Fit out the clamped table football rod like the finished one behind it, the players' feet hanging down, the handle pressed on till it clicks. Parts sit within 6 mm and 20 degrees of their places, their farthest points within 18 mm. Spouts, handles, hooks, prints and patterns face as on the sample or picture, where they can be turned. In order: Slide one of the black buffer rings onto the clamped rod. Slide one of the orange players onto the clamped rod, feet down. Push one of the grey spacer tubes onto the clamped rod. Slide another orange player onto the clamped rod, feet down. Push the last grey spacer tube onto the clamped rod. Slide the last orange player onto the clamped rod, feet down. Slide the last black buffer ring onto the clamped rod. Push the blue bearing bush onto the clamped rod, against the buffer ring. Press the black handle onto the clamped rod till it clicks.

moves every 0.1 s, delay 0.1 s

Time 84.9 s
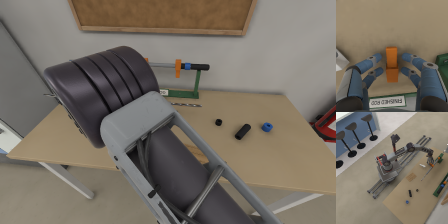C544 R427635364513595530408500540044t519470647i518530647m482529646r482471646e479529289 E530544

hold
Rt500504499i500496500m500497500r500503500
Rt500508499i500493500m500494500r500507500
Rt500511500i500490500m500491500r500510500
Rt500511500i500489500m500489500r500511500
Rt500503499i500494498m500495499r500506498
Rt499514494i500477490m500476490r500524490
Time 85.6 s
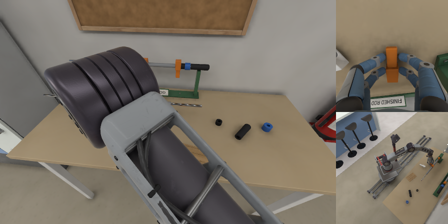C544 R427635364513595530408500540028t519479646i518523647m482523646r482477647e479529289 E530544

Rt499528484i500459474m500456473r500544473
Rt500537475i500450461m500446458r500554458
R500497499i500452463m500448460
R500492498
R504484496500498503500t500535477
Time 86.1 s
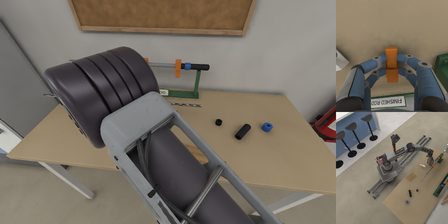C544 R427635364513595530408500540017t519483644i518516644m482520645r482480646e479529289 E530544

R511477493499494507500r500552460
R522473490499491511500
R531476487499489514500
R538481486501488516500
R542486486504489516500
